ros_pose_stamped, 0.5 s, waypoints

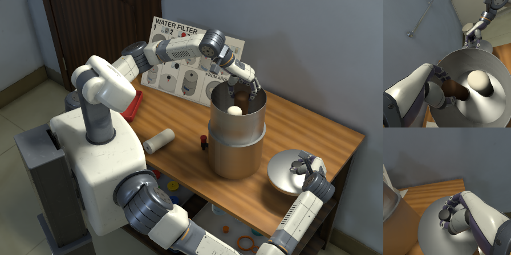R 638 -164 133, -9 76 -64, 99 12 0, 27, tips 15 26 124, 24 68 125, 6 67 125, -10 43 56, -22 41 51. L 583 92 284, 0 0 -100, -78 62 0, 43, tips 15 -17 125, 24 -75 126, 6 -75 125, -10 -42 57, -22 -42 51. Camera -209 -939 1370, 36 63 -69, 86 -51 -2
right_pose: {position: {x: 0.6375, y: -0.1644, z: 0.1334}, orientation: {x: -0.602, y: -0.678, z: -0.279, w: 0.316}}
right_gripper: {position: 0.0265}
right_thumb: {thumb_x: 0.0147, thumb_y: 0.0256, thumb_z: 0.1244}
right_index: {index_x: 0.0241, index_y: 0.0677, index_z: 0.1251}
right_middle: {middle_x: 0.0064, middle_y: 0.0666, middle_z: 0.1254}
right_ring: {ring_x: -0.0100, ring_y: 0.0431, ring_z: 0.0558}
right_little: {little_x: -0.0219, little_y: 0.0415, little_z: 0.0505}
left_pose: {position: {x: 0.5827, y: 0.0918, z: 0.2837}, orientation: {x: -0.435, y: 0.900, z: 0.000, w: 0.001}}
left_gripper: {position: 0.0427}
left_thumb: {thumb_x: 0.0149, thumb_y: -0.0174, thumb_z: 0.1246}
left_index: {index_x: 0.0239, index_y: -0.0751, index_z: 0.1256}
left_middle: {middle_x: 0.0060, middle_y: -0.0749, middle_z: 0.1251}
left_ring: {ring_x: -0.0098, ring_y: -0.0419, ring_z: 0.0567}
left_little: {little_x: -0.0218, little_y: -0.0418, little_z: 0.0513}

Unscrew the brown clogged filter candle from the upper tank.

right_pose: {position: {x: 0.6374, y: -0.1645, z: 0.1344}, orientation: {x: -0.602, y: -0.678, z: -0.280, w: 0.316}}
right_gripper: {position: 0.0118}
right_thumb: {thumb_x: 0.0184, thumb_y: 0.0486, thumb_z: 0.1175}
right_index: {index_x: 0.0218, index_y: 0.0531, index_z: 0.1204}
right_middle: {middle_x: 0.0063, middle_y: 0.0581, middle_z: 0.1223}
right_ring: {ring_x: -0.0103, ring_y: 0.0424, ring_z: 0.0561}
right_little: {little_x: -0.0216, little_y: 0.0415, little_z: 0.0504}
left_pose: {position: {x: 0.5819, y: 0.0916, z: 0.2846}, orientation: {x: -0.304, y: 0.953, z: 0.000, w: 0.001}}
left_gripper: {position: 0.0471}
left_thumb: {thumb_x: 0.0150, thumb_y: -0.0141, thumb_z: 0.1246}
left_index: {index_x: 0.0237, index_y: -0.0786, index_z: 0.1256}
left_middle: {middle_x: 0.0060, middle_y: -0.0783, middle_z: 0.1252}
left_ring: {ring_x: -0.0095, ring_y: -0.0424, ring_z: 0.0563}
left_little: {little_x: -0.0212, little_y: -0.0410, little_z: 0.0520}
